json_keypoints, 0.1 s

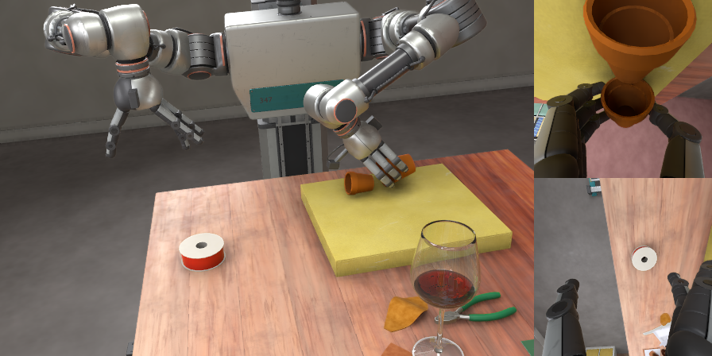R 574 -345 247, 0 0 -100, 0 100 0, 126, tips 0 -76 145, 23 103 129, 0 74 147, -23 103 129. L 473 171 87, -6 64 -77, -100 -8 1, 52, tips 0 40 145, 23 -32 147, 0 -29 147, -23 -23 146. Camera 1636 -146 687, -89 2 -45, 7 99 -8
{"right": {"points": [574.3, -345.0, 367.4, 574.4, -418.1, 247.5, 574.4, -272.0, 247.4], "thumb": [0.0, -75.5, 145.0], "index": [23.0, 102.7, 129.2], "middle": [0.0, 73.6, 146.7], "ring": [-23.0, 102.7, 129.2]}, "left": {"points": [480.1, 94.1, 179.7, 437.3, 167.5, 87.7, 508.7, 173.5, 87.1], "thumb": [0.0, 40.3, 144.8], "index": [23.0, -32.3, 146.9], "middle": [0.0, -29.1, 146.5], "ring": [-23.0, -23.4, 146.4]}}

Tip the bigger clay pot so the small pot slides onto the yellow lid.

{"right": {"points": [574.4, -345.1, 367.3, 574.5, -418.1, 247.3, 574.5, -272.0, 247.3], "thumb": [0.0, -75.3, 145.1], "index": [23.0, 103.0, 129.1], "ring": [-23.0, 103.0, 129.1]}, "left": {"points": [480.1, 96.0, 179.4, 443.8, 172.2, 89.4, 500.8, 177.0, 88.6], "thumb": [0.0, 20.4, 141.0], "index": [23.0, -19.6, 144.7], "middle": [0.0, -17.5, 143.7], "ring": [-23.0, -13.1, 143.7]}}
